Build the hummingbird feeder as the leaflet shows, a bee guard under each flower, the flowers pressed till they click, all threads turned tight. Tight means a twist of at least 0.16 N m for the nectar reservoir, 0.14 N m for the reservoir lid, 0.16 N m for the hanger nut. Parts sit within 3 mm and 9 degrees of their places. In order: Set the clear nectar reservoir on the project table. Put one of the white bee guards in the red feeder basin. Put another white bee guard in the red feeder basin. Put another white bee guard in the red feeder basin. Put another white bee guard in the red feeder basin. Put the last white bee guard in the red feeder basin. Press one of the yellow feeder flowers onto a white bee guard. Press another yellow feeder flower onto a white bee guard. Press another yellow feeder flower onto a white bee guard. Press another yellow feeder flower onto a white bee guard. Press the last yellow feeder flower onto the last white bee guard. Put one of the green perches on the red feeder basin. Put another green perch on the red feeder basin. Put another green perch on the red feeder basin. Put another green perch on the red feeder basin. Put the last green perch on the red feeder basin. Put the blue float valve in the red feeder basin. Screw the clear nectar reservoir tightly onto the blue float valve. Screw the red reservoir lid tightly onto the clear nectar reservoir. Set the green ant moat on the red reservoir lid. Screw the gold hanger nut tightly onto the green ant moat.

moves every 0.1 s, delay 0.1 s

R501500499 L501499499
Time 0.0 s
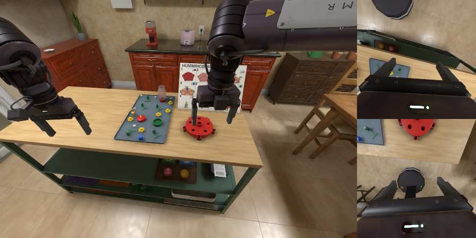C542 R528579333500600500600500507110e582500280 L407587328500600500400500493110e388512256

R501497499 L501497499
R501491499e498492502 L501491499e502492503
R501484498e499484502 L501483499e501483503
R501478498e499479502 L501477498e502478502
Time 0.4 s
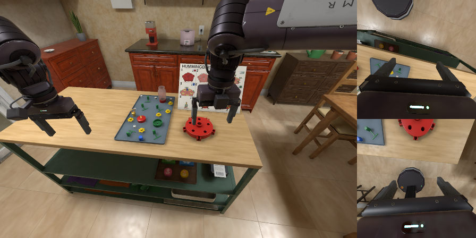C542 R528578333500600500600500507110e582501280 L407586328500600500400500493110e388513256

R501474498e497478501 L501473498e503477502
R501475499e497479501 L501474499e503478503
R501479499e498480502 L501479499e502480503
R501480499e498480502 L501480499e502480503
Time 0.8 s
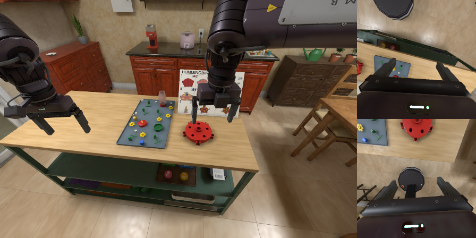C542 R528577333500600500600500507110e582501280 L407585328500600500400500493110e388513256

R501480499e498480502 L501480499e502480503
R501480499e498481502 L501480498e502480503
R501481499e498481502 L501480498e501481503
R501483499e499482503 L501482499e501481503
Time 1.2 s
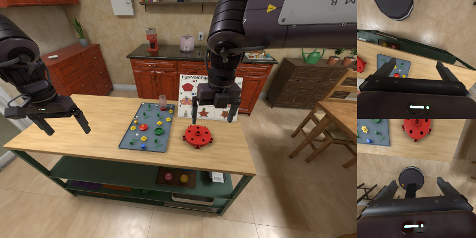C542 R528577333500600500600500507110e582501280 L407585328500600500400500493110e388513256

R501489499e500486504 L501489499e500485504
hold
hold
hold
